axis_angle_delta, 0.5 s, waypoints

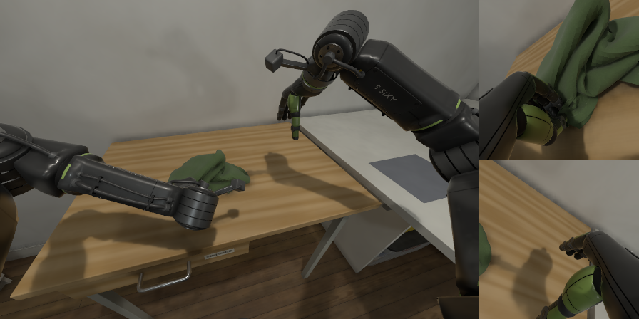R 523 -191 1000, 0 0 -100, 100 0 0, 96, tips 15 -12 123, 21 106 124, 4 106 125, -13 107 122, -28 104 102. L 441 94 798, 22 10 -97, -88 -41 -25, 0, tips 17 -47 120, 21 -63 125, 4 -61 124, -13 -60 121, -28 -62 110. Base. Head -6 38. Camera 107 -10 1211, 79 -8 -61, -11 -99 0

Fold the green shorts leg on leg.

right position: 0.0 0.0 0.0; rotation: -0.88 -0.45 0.12 0.1
left position: 0.3 0.2 -0.3; rotation: -0.06 0.98 -0.19 0.2; thumb: 0.2 -1.6 -0.8; index: 0.0 1.6 -0.6; middle: 0.0 0.6 -0.2; ring: 0.0 0.2 0.0; little: 0.0 0.2 0.0
base: 0.0 0.0 0.0
